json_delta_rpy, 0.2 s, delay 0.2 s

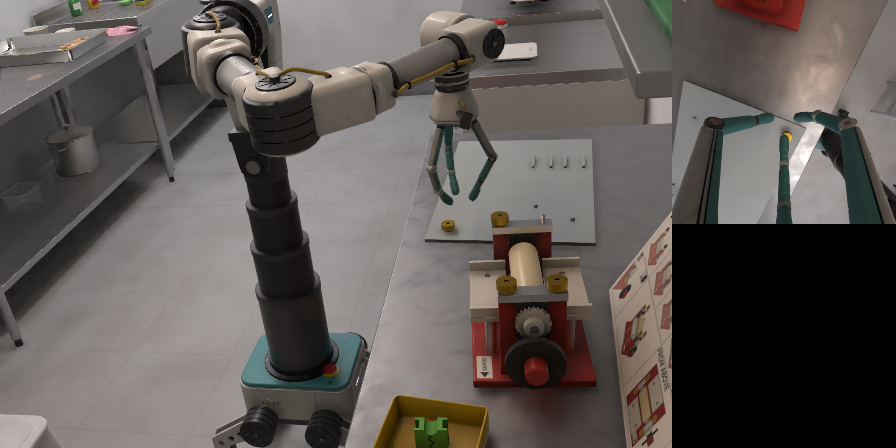R 462 -236 122, 0 -1 -100, -98 18 0, 35, tips 0 -24 199, 21 12 199, -20 12 199. Base. Camera 590 -1459 727, -26 85 -46, 97 22 -13

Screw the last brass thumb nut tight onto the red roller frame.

{"arm": {"position": {"x": -9.6, "y": 22.1, "z": -24.6}, "rotation": {"roll": 0.1, "pitch": -0.4, "yaw": 18.6}}}
